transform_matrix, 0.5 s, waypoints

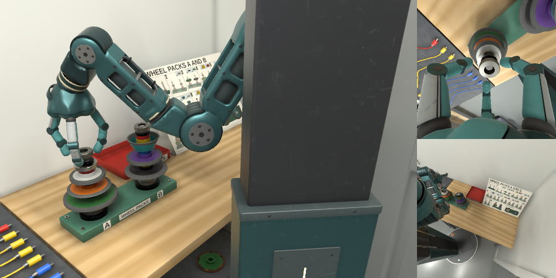R 93 432 194, 0 0 -100, -37 -93 0, 58, tips 0 -38 152, 33 19 152, -32 19 152. Base. Camera -628 198 541, 91 -6 -41, -7 -100 -1
matrix: 0.927 -0.375 0.000 0.093 -0.375 -0.927 -0.003 0.432 0.001 0.003 -1.000 0.194; gripper: 0.058; thumb: 0.000 -0.038 0.152; index: 0.033 0.019 0.152; middle: -0.032 0.019 0.152
base: 0.000 0.000 0.000

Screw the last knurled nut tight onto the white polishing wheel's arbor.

matrix: 0.931 -0.365 0.003 0.054 -0.365 -0.931 0.002 0.453 0.002 -0.002 -1.000 0.193; thumb: 0.000 -0.041 0.152; middle: -0.035 0.021 0.153
